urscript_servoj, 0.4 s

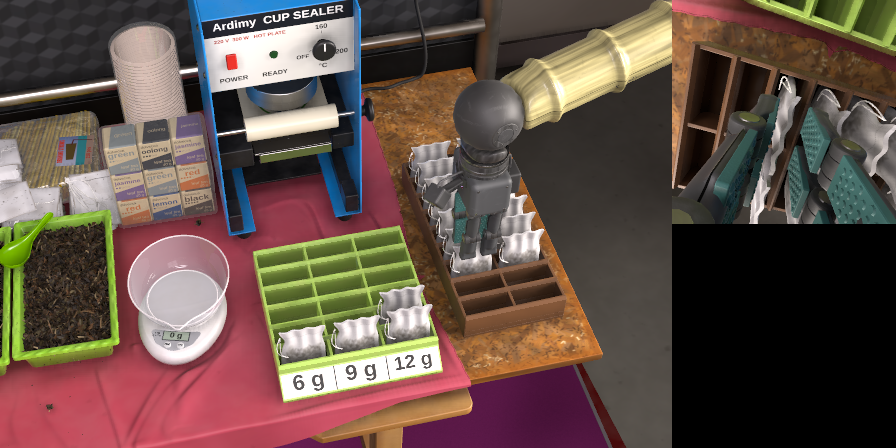R joints 127 65 55 124 101 82 11, 582 -334 103, 0 0 -100, 68 -73 1, 20. Torso joints 422. Base. Camera 235 640 1274, 34 -58 -74, -87 -48 -2
servoj([2.2108, 1.1388, 0.9532, 2.1722, 1.7610, 1.4247, 0.1908])
rq_move(209)
set_torso([0.422])
set_base([0.000, 0.000, 0.0000])

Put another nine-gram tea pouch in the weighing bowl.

servoj([2.1819, 1.1389, 0.9310, 2.1789, 1.7237, 1.3869, 0.1985])
set_base([0.000, 0.000, 0.0003])
